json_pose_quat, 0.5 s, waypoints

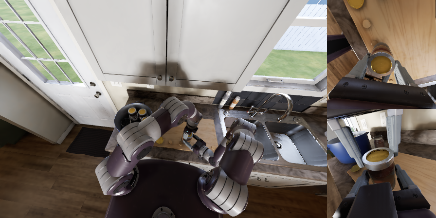R 385 -139 114, 69 68 -25, 70 -71 -1, 75. L 397 -126 163, 0 1 -100, 85 -52 -1, 70. Base. Camera 19 7 904, 62 8 -78, 12 -99 0
{"right": {"position": [0.385, -0.139, 0.114], "rotation": [0.235, -0.732, -0.299, -0.565], "gripper": 0.075}, "left": {"position": [0.397, -0.126, 0.163], "rotation": [0.004, -0.873, -0.488, 0.000], "gripper": 0.070}, "base": [0.000, 0.000, 0.000]}

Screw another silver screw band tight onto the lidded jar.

{"right": {"position": [0.384, -0.138, 0.117], "rotation": [0.237, -0.729, -0.301, -0.567], "gripper": 0.050}, "left": {"position": [0.398, -0.128, 0.161], "rotation": [-0.002, -1.000, 0.010, -0.004], "gripper": 0.050}}
